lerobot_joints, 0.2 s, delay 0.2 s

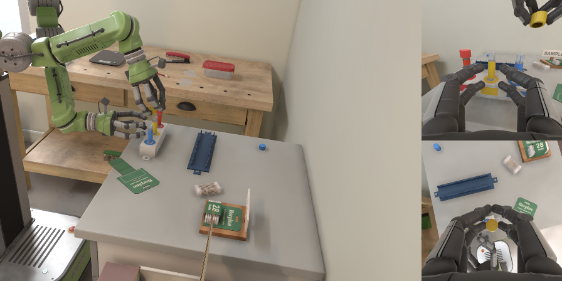R joints -17 -17 76 55 132 108 -99, 586 -102 180, 46 -10 -88, -20 -98 0, 0, tips 18 -6 146, 18 7 146, -18 18 146, -18 -18 147. L joints -55 -15 55 18 52 81 12, 519 -29 68, 99 17 0, 17 -99 0, 25, tips 18 20 146, 18 -21 146, -18 -20 146, -18 21 147. Torso joints 845. Base. Camera 841 -1114 679, -7 87 -50, 98 14 11
{"right_j1.pos": -17.1, "right_j2.pos": -17.1, "right_j3.pos": 75.7, "right_j4.pos": 55.1, "right_j5.pos": 132.4, "right_j6.pos": 107.8, "right_j7.pos": -98.6, "right_grip.pos": 0, "right_thumb_x.pos": 18.2, "right_thumb_y.pos": -6.0, "right_thumb_z.pos": 146.0, "right_index_x.pos": 18.4, "right_index_y.pos": 7.1, "right_index_z.pos": 146.0, "right_middle_x.pos": -18.4, "right_middle_y.pos": 17.9, "right_middle_z.pos": 146.5, "right_ring_x.pos": -18.4, "right_ring_y.pos": -17.8, "right_ring_z.pos": 146.9, "left_j1.pos": -54.7, "left_j2.pos": -15.3, "left_j3.pos": 54.6, "left_j4.pos": 18.3, "left_j5.pos": 52.1, "left_j6.pos": 81.3, "left_j7.pos": 12.0, "left_grip.pos": 20, "left_thumb_x.pos": 18.4, "left_thumb_y.pos": 20.4, "left_thumb_z.pos": 146.2, "left_index_x.pos": 18.4, "left_index_y.pos": -21.1, "left_index_z.pos": 146.4, "left_middle_x.pos": -18.4, "left_middle_y.pos": -20.4, "left_middle_z.pos": 146.4, "left_ring_x.pos": -18.4, "left_ring_y.pos": 20.5, "left_ring_z.pos": 146.6, "t1.pos": 845.0, "forward.pos": 0.0, "left.pos": 0.0, "turn_left.pos": 0.0}

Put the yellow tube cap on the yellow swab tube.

{"right_j1.pos": -22.9, "right_j2.pos": -8.7, "right_j3.pos": 69.2, "right_j4.pos": 48.3, "right_j5.pos": 137.5, "right_j6.pos": 105.2, "right_j7.pos": -100.3, "right_grip.pos": 0, "right_thumb_x.pos": 18.2, "right_thumb_y.pos": -3.3, "right_thumb_z.pos": 145.0, "right_index_x.pos": 18.4, "right_index_y.pos": 4.0, "right_index_z.pos": 144.9, "right_middle_x.pos": -18.4, "right_middle_y.pos": 11.5, "right_middle_z.pos": 144.9, "right_ring_x.pos": -18.4, "right_ring_y.pos": -11.3, "right_ring_z.pos": 145.1, "left_j1.pos": -54.7, "left_j2.pos": -15.4, "left_j3.pos": 54.7, "left_j4.pos": 18.3, "left_j5.pos": 52.1, "left_j6.pos": 81.3, "left_j7.pos": 12.0, "left_grip.pos": 20, "left_thumb_x.pos": 18.4, "left_thumb_y.pos": 20.3, "left_thumb_z.pos": 146.3, "left_index_x.pos": 18.4, "left_index_y.pos": -21.2, "left_index_z.pos": 146.3, "left_middle_x.pos": -18.4, "left_middle_y.pos": -20.4, "left_middle_z.pos": 146.2, "left_ring_x.pos": -18.4, "left_ring_y.pos": 20.4, "left_ring_z.pos": 146.7, "t1.pos": 845.0, "forward.pos": -0.1, "left.pos": 0.0, "turn_left.pos": 0.0}
